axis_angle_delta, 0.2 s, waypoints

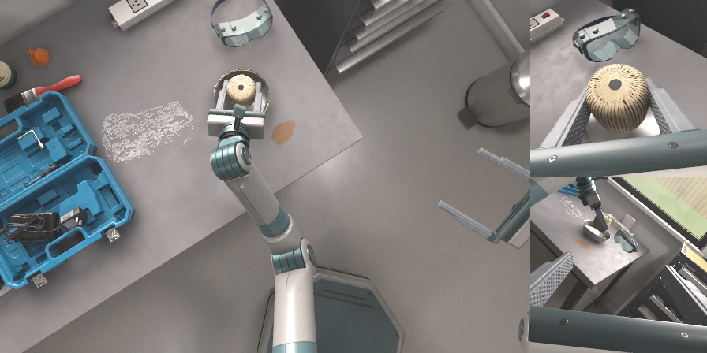R 627 -28 973, 35 92 -18, 87 -25 42, 128. L 759 503 842, 79 12 -60, 16 -99 0, 71. Camera 479 380 1800, 7 2 -100, 22 -98 0

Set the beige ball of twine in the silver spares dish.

right position: 0.0 0.0 0.0; rotation: 0.26 -0.95 0.20 0.1
left position: 0.0 0.1 -1.7; gripper: 6.2
